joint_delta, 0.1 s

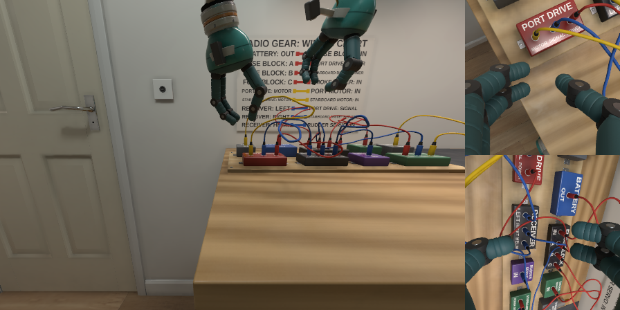R joints 133 79 -86 108 98 -74 48, 561 -189 198, 40 14 -91, 90 15 42, 52, tips 0 -35 132, 12 34 133, -12 34 133. L joints 137 50 -94 100 -79 61 -39, 537 -20 135, 28 -26 -93, -48 -87 10, 25, tips 0 22 146, 12 -20 146, -12 -20 146. Torso joints 396. Base. Head 0 13. Camera 192 0 124, 98 0 -22, 0 -100 0

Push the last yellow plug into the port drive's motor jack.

R538565485578520492517507t500497505i500504506m500504506 L536522522509538539493533t500517500i500482500m500482500 B500500500
